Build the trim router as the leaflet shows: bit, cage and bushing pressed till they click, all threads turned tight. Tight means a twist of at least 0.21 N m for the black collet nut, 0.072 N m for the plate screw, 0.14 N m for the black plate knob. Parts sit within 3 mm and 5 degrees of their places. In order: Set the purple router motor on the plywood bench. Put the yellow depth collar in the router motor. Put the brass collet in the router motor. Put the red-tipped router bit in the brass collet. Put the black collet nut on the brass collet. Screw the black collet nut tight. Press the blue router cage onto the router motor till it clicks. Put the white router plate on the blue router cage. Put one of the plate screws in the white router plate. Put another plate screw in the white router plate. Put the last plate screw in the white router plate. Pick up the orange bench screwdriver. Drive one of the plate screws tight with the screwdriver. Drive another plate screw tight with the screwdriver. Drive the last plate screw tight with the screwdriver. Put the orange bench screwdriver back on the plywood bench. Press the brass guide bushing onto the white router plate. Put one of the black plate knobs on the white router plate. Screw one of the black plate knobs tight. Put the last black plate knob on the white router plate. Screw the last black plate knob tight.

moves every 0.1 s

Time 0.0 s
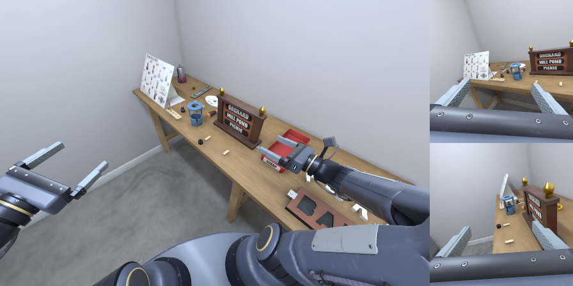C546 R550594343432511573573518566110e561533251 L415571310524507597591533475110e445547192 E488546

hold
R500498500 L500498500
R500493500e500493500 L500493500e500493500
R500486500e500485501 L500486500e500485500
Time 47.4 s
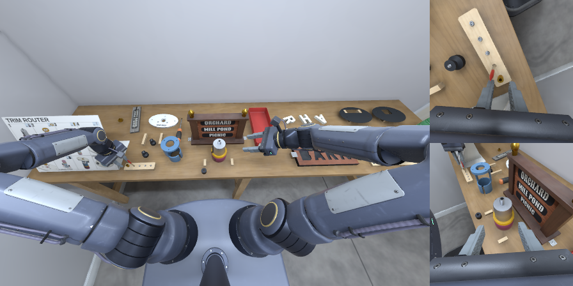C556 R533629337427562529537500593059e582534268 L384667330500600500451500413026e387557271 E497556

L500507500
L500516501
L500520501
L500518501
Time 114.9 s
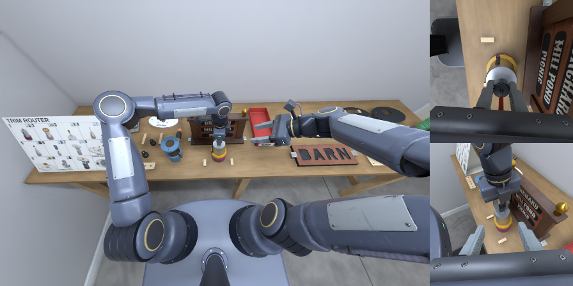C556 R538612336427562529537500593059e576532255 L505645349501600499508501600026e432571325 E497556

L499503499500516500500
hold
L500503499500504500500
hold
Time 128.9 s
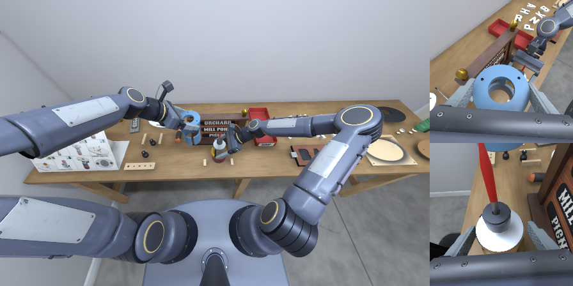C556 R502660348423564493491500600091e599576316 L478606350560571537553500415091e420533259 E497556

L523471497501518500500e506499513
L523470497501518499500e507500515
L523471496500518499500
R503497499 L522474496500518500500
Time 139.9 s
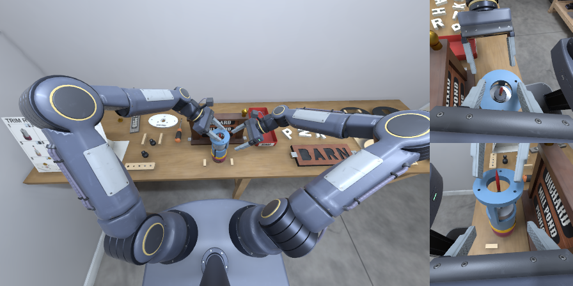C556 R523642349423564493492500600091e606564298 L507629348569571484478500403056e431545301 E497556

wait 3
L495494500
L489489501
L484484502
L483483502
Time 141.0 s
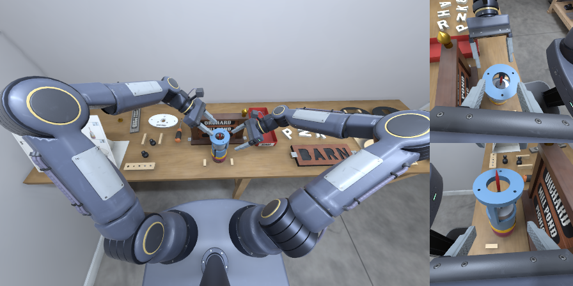C556 R523642349423564493492500600091e606564298 L499620350569571484478500403056e428543296 E497556

L499499499
hold
R500498499500501500470 L497500499
R504492496500504500500 L487503499500500502500
R508484491501507500468 L474507499501499505500
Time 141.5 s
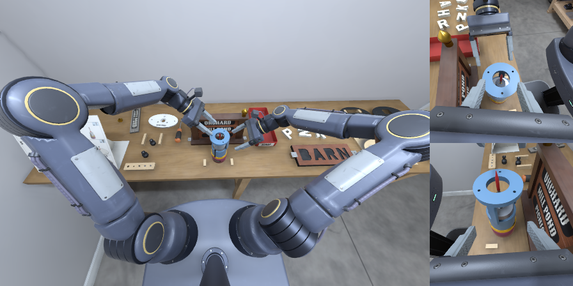C556 R523641349423564495494500600091e606562296 L497620350568571484478500403056e427542295 E497556

R512474486501511501500 L459511499502499508500
R515468484500514501500 L449514499502498509500
R518465482500515501500 L443516500502498510500
R518465482500515502500e475463445 L443517502502498510500
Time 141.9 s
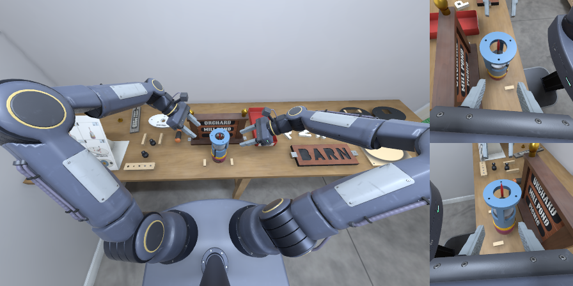C556 R530629343423563510513499599059e602549277 L477626350559580488480500402056e423541291 E497556

R516468483500515502500e462464451 L449517506502498510500
R515471484500513501500 L454518511502498510500
R512475487500511501500 L457521518502498511500
R509480490500509501500 L459525525502498511500
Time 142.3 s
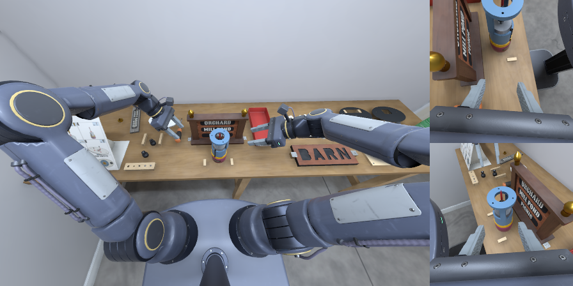C556 R537617337426562525532500595059e578533260 L457634355547588492483500401056e421543293 E497556

R506486493500506501500 L461528532502498511500
R503492497 L465529536502498511500
L469529538502498511500
L469529539502498511500
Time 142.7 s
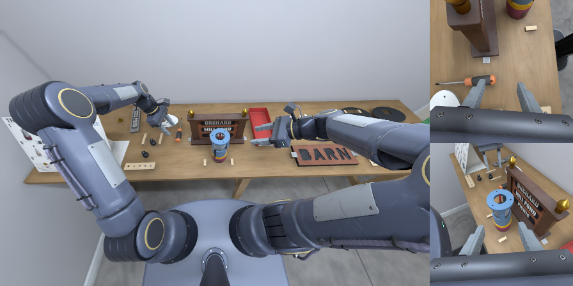C556 R538613336427562529537500593059e564529259 L442646370533594495486499401056e423551305 E497556

L469529539502498511500
L469529538502498511500
L469529538502498511500
L469529540502498511500
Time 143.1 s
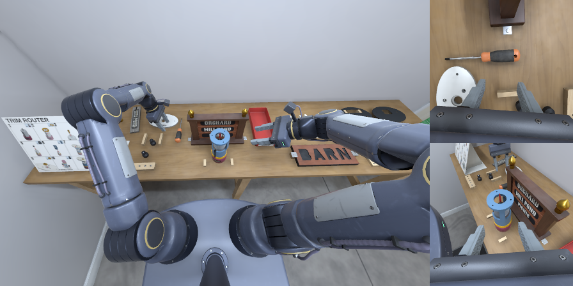C556 R538613336427562529537500593059e565529259 L428659386518598497488499401056e425565318 E497556

L469527539502498510500
L470527538502498510500
L473524532502498509500
L480519525502498507500
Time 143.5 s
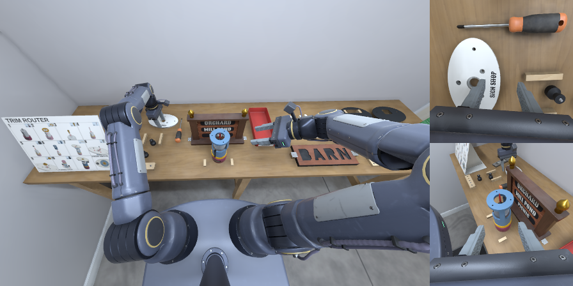C556 R538613336427562529537500593059e564529258 L416670402504600499491499400056e427585329 E497556

L488510515502499505500
L495504507
hold
hold
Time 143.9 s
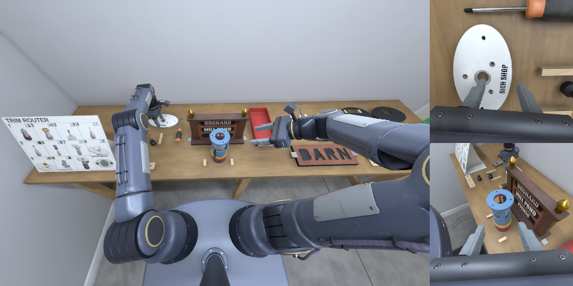C556 R538613336427562529537500593059e564529258 L412673406500600500492500400056e428593332 E497556

hold
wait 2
L502499498
hold
hold
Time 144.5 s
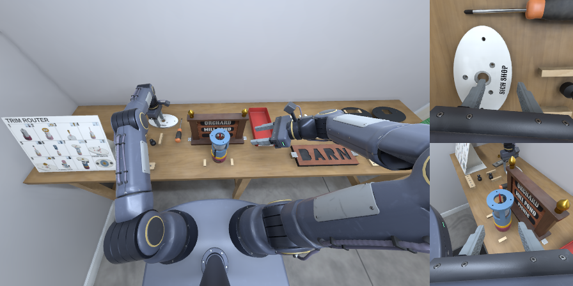C556 R538613336427562529537500593059e565529258 L413673406500600500492500400056e428592332 E497556

L500499499
hold
L500501499
L500508499
L500514500
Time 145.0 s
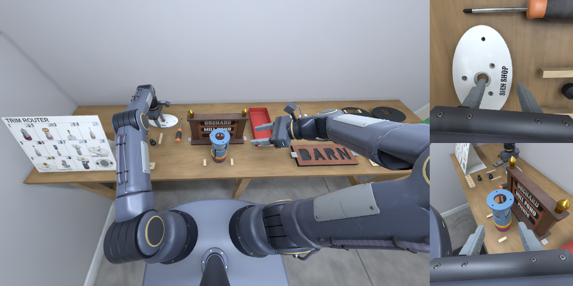C556 R538613336427562529537500593059e565529259 L413675406500600500492500400056e428593332 E497556

L500517501
L500515501500500500500
L499509499
hold
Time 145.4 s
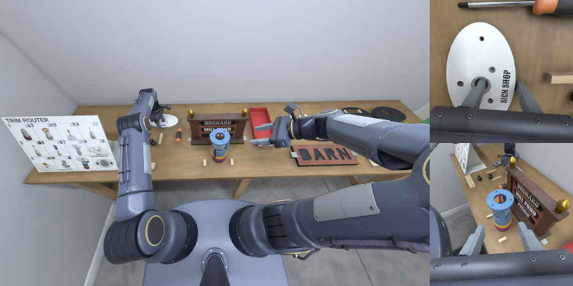C556 R538613336427562529537500593059e564529258 L413681407500600500492500400056e428598333 E497556

hold
L500500499500500500460
L500500499500500500460
L500500499500500500460
L500500498499500500460
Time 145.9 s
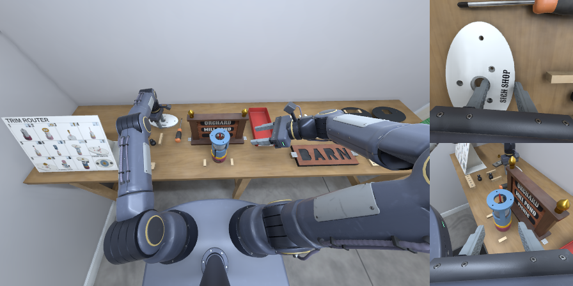C556 R538613336427562529537500593059e565529259 L413681407500600500492500400045e428599333 E497556

L500500499500500500490
L500500498500500500490
L500500498499500500490
hold
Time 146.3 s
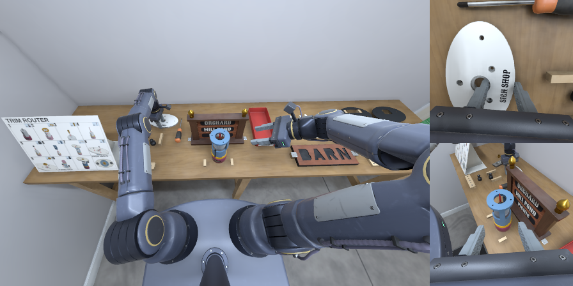C556 R538613336427562529537500593059e565529259 L412681407500600500492500400045e428599333 E497556

L501500498500500500500
hold
hold
L500500499
hold
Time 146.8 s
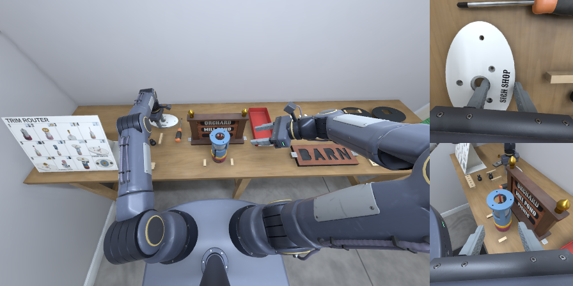C556 R538613336427562529537500593059e565529259 L413681407500600500492500400045e428599333 E497556

hold
L501488499
L503476499
L511466499
L519464496
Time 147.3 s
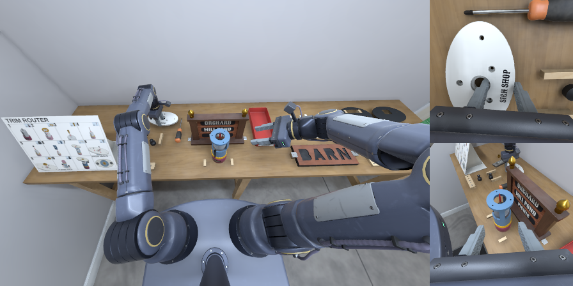C556 R538613336427562529537500593059e565529258 L414673406500600500492500400045e429593332 E497556

L525461495500502500500
L526459493500503500500
L527456492500504500500
L526453491500505500500
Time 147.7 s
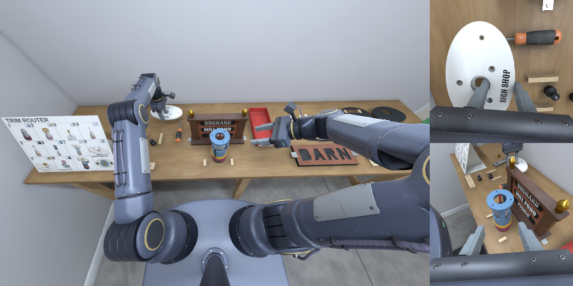C556 R538613336427562529537500593059e564529258 L425657404500600500488500401045e434579328 E497556

L527451490500506500500
L526452490500506500500
L526452490501506500500
L526452490501506500500
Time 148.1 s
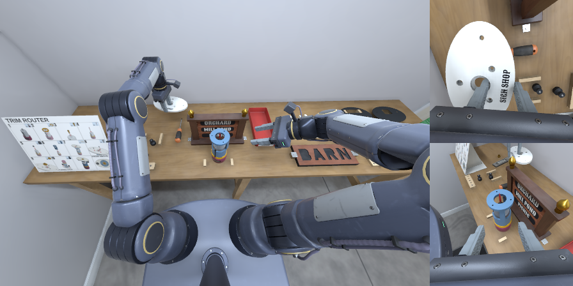C556 R538613336427562529537500593059e564529258 L436636401500600500479500402045e440566323 E497556

L527452490500506499500
L527451490500506499500
L528452489500506500500
L528455487500506500500
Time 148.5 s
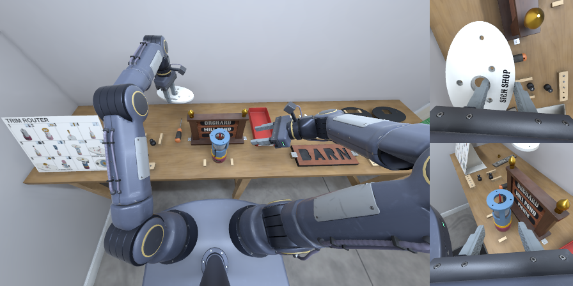C556 R538613336427562529537500593059e565529258 L448617397500600500471500404045e444559318 E497556

L532460481500507500500
L534469474500507500500
L536482466500507500500
L536494461500506499500e501472469
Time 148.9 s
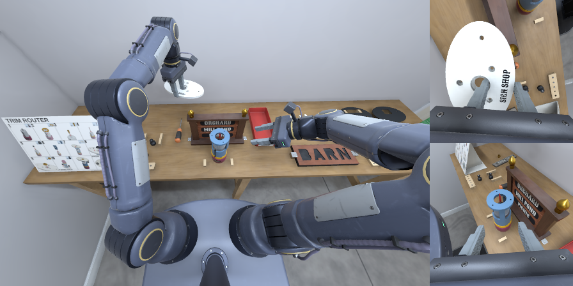C556 R538613336427562529537500593059e564529258 L462604387500600500461500408045e449550310 E497556

L536503458500506499500e498474468
L533508458500506500500
L533510458500506500500
L534510457500506500500
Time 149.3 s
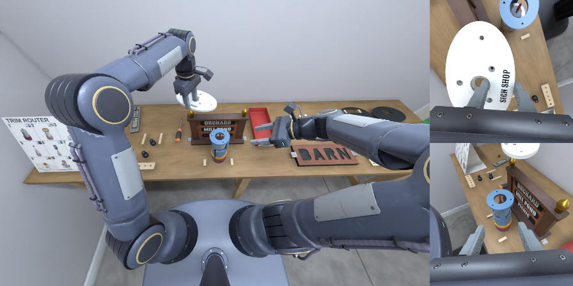C556 R538613336427562529537500593059e565529259 L476607370500600500453500412045e449540297 E497556

L534510456500506499500
L532509458500506499500
L532510458500506499500
L532511459500506500500
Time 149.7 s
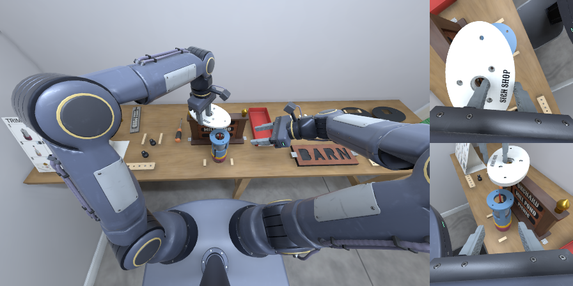C556 R538613336427562529537500593059e565529259 L491612352500600500446500416045e450535287 E497556

L528515465500504500500
L522520473500503500500
L513524485
L504523494
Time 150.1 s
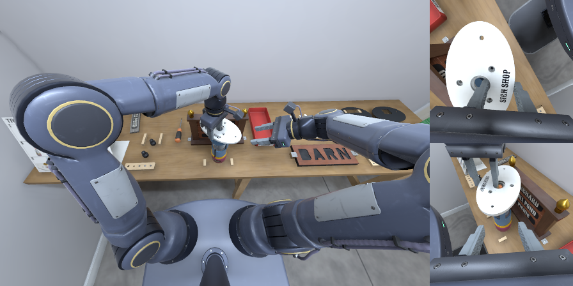C556 R538613336427562529537500593059e565529259 L500620341500600500442500419045e453534285 E497556

L500514499
hold
hold
hold
hold
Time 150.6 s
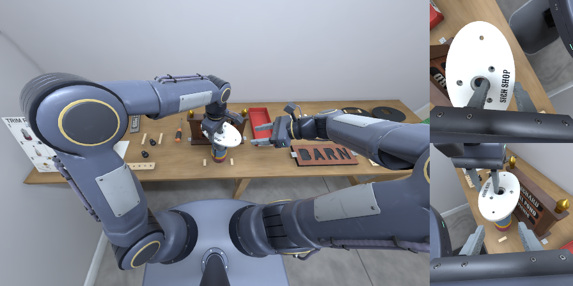C556 R538613336427562529537500593059e565529259 L501624341500600500442500419045e454535286 E497556

L499499499
L498499499
hold
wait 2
L498504498
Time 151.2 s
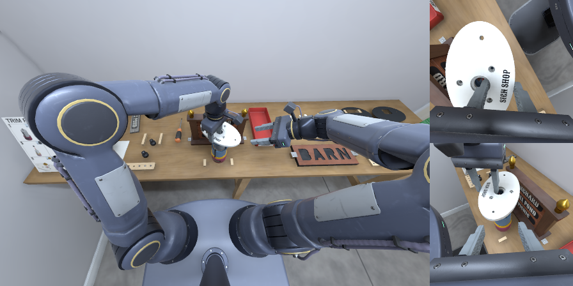C556 R538613336427562529537500593059e565529259 L500624341500600500442500419045e453535286 E497556

L498510498500499499500
L498512498
L499510499
L499508499
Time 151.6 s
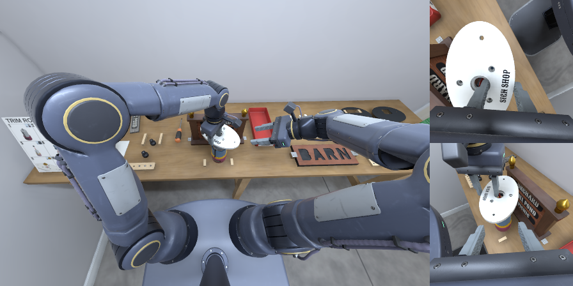C556 R538613336427562529537500593059e565529259 L500629341500600499442500418045e454535287 E497556

L499505499
L499502499
hold
hold
L499500499500500500510
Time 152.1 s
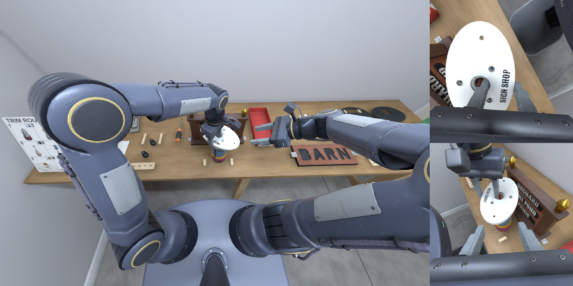C556 R538613336427562529537500593059e565529259 L500630341500600500442500418045e454535288 E497556

L499500499500500500503
L499495499
L499487499
L500479499
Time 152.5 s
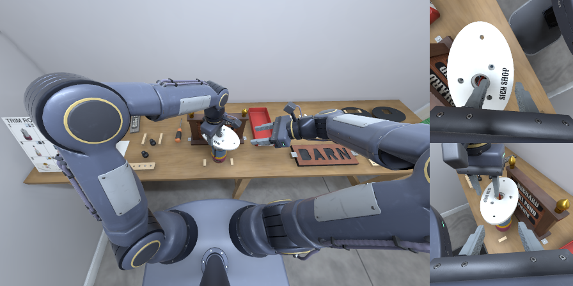C556 R538613336427562529537500593059e565529259 L499627341500600499443500418048e454535287 E497556

L501477499
L500483499
L499491499
hold
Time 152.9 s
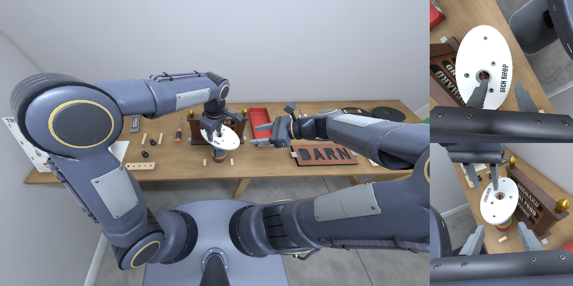C556 R538613336427562529537500593059e565529259 L500622341500600500442500418048e452534285 E497556

hold
hold
L488500497499496497474
L475500495498492495500
L462500493496487493500
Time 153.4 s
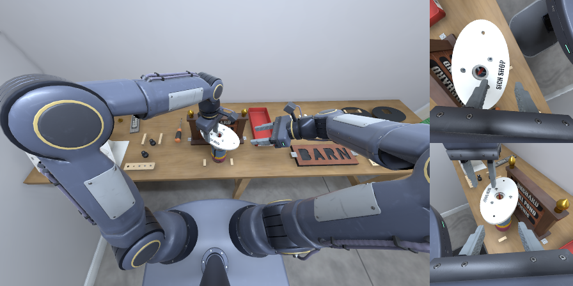C556 R538613336427562529537500593059e565529259 L495622340504600498447501415048e448533283 E497556

L456502492496485491500
L453508492497484490500
L455513493499484490500
L457517494500484490500
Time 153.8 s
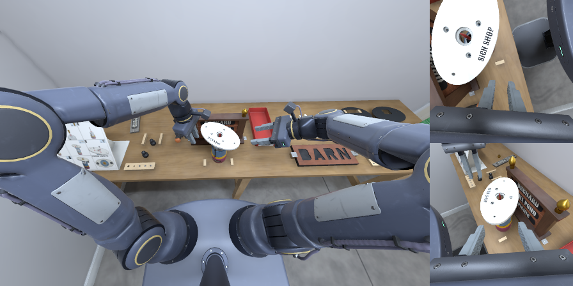C556 R538613336427562529537500593059e565529259 L477625337518598497468503405022e435532276 E497556

L457520494501484489500
L457523494501484489500
L459524495502484489500
L458525495502484489500
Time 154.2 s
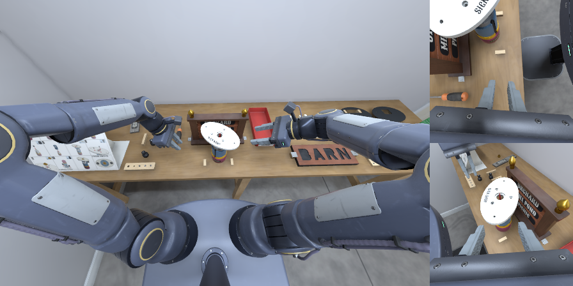C556 R538613336427562529537500593059e565529259 L459634335534594505492508401022e426533271 E497556

L458524495502484489500
L458524496502484490500
L458524496502484490500
L458524495502485489500
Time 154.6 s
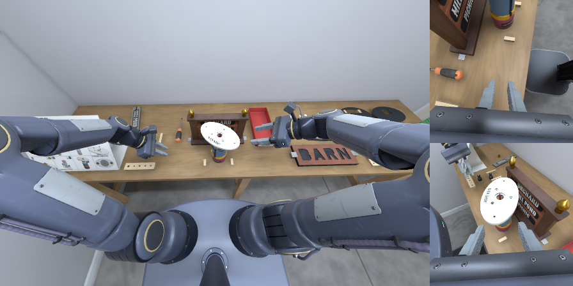C556 R538613336427562529537500593059e565529259 L442645334546587517517510402022e420535272 E497556

L457524495502484489500
L457524496503484489500
L458523496503485490500
L458523496502484490500
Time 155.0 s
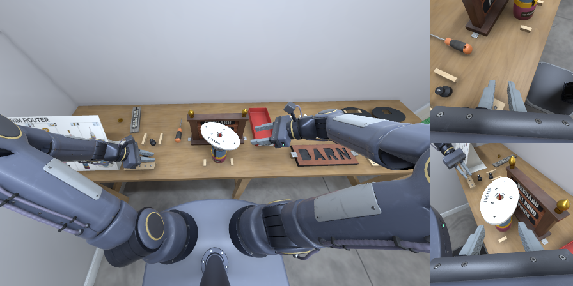C556 R538613336427562529537500593059e565529259 L424655332554578531540508409022e410542279 E497556

L458523496502484489500
L458523496502484489500
L458523496502485490500
L465519497502488492500
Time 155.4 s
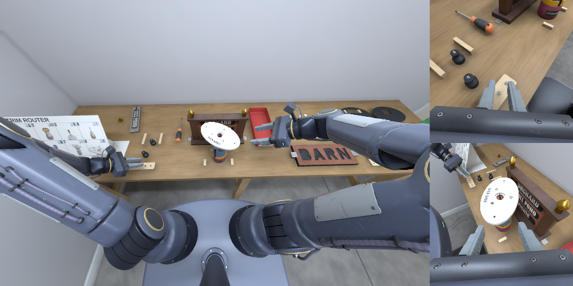C556 R538613336427562529537500593059e565529259 L406665331557568546561503421022e398553285 E497556

R501500498 L475513497502491494500
L486507498501494496500
hold
hold
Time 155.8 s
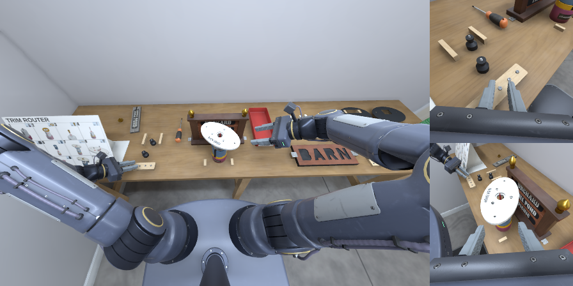C556 R538613336427562529537500593059e565529259 L398669330557564552568500427022e392559286 E497556

hold
hold
hold
L502499499
hold
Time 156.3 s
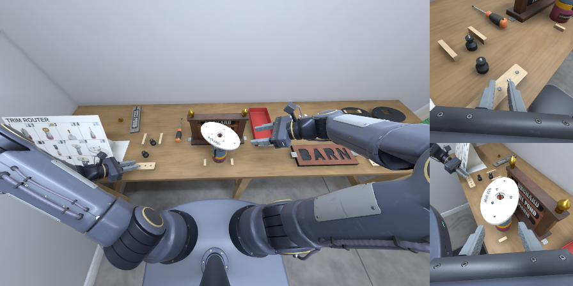C556 R538613336427562529537500593059e565529259 L399669331557564552568500427022e392559286 E497556

hold
L501499499
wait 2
L502506501500500501497
L504513504500500501494
